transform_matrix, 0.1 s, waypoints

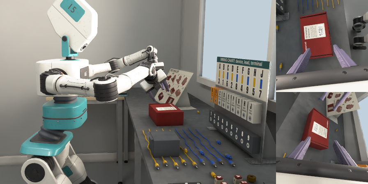R 543 42 194, 29 76 -58, 81 13 57, 80. L 530 298 185, 12 -41 -90, -98 -17 -5, 80. Base. Camera 456 -1409 444, -2 99 -16, 100 3 1
right matrix: -0.511 0.809 0.290 0.543 0.635 0.128 0.762 0.042 0.579 0.574 -0.579 0.194; gripper: 0.080
left matrix: 0.134 -0.984 0.120 0.530 -0.895 -0.172 -0.411 0.298 0.425 -0.053 -0.904 0.185; gripper: 0.080
base: 0.000 0.000 0.000

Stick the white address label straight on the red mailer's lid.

done
